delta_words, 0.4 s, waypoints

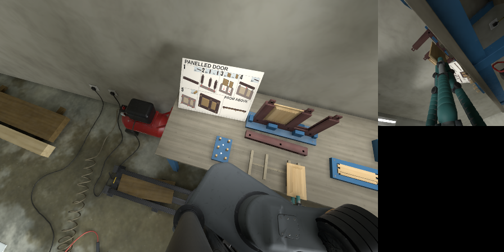R 518 861 0, 25 2 97, 1 100 -2, 12. Base. Camera 1720, 0 91 41, 100 0 0

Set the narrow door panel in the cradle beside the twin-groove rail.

R right 5 up 58 away 38 tipnear 3 ccw 20 tipright 11 close 12
